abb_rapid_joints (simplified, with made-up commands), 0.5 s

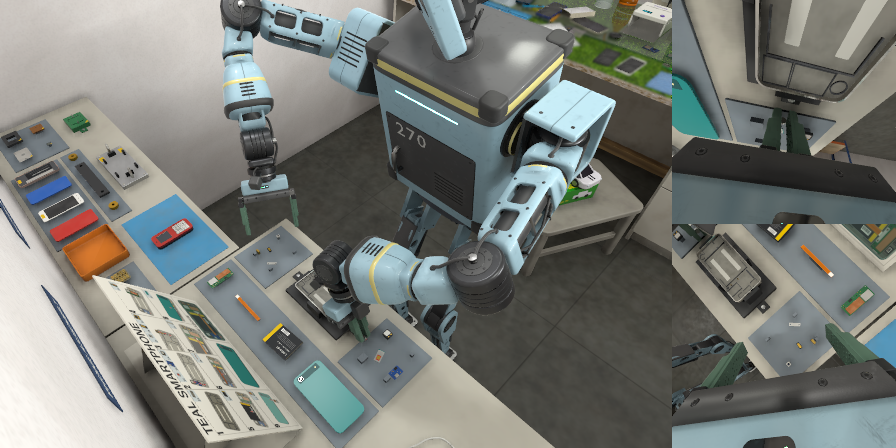R joints -45 135 30 120 -93 18 7, 434 -197 961, 26 43 -86, 87 -50 1, 110. L joints 95 17 -111 90 -104 90 -13, 445 140 871, 1 40 -92, -100 0 -1, 9. Torso joints 495. Base. Camera 810 514 1845, -42 -51 -75, -74 67 -4
T_ROB_R: MoveAbsJ [-45.4,135.1,29.9,120.4,-92.6,18.2,6.9], v10, fine, tool0;
T_ROB_R: g_MoveTo 110.0;
T_ROB_L: MoveAbsJ [95.4,17.0,-110.7,89.9,-103.9,90.2,-13.0], v10, fine, tool0;
T_ROB_L: g_MoveTo 8.9;
Set_torso [495.3];
Set_base [0.0,0.0,0.0];

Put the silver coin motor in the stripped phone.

T_ROB_L: MoveAbsJ [94.9,17.0,-110.9,89.4,-104.3,89.7,-13.2], v20, fine, tool0;
T_ROB_L: g_MoveTo 7.7;
Set_base [-0.1,0.1,0.0];
